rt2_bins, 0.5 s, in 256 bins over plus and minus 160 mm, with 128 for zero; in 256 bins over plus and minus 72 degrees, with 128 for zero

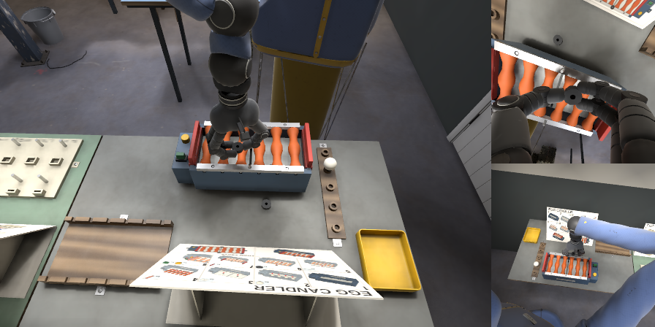R 624 -63 1002, -1 0 -100, 56 -83 -1, 16, tips 0 -23 158, 15 15 160, -15 15 160. Base. Camera 1013 112 1570, -52 -20 -83, -34 94 -2

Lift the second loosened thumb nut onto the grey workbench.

0 186 133 69 128 127 101 253 128 129 127 128 127 128 128 128 128 128 128 128
